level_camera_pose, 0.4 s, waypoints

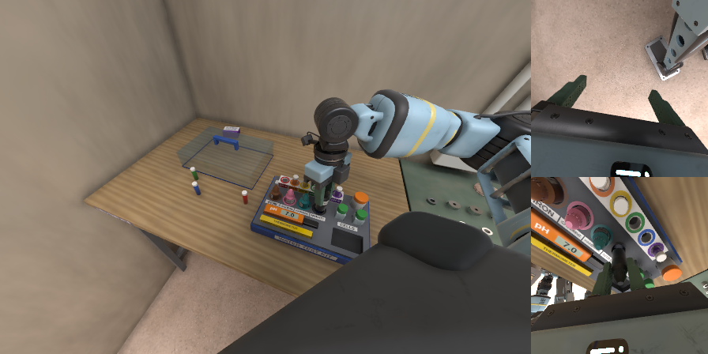R 154 372 290, 10 99 -14, 78 1 62, 26. L -194 919 -332, -14 94 30, 96 21 -19, 110. Base. Camera 1269, 0 71 70, 100 0 0
R538593323510599486578501562026 L452730167486594530596521481110 B500500500

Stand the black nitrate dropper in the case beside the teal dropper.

R538599323510599486578501562022
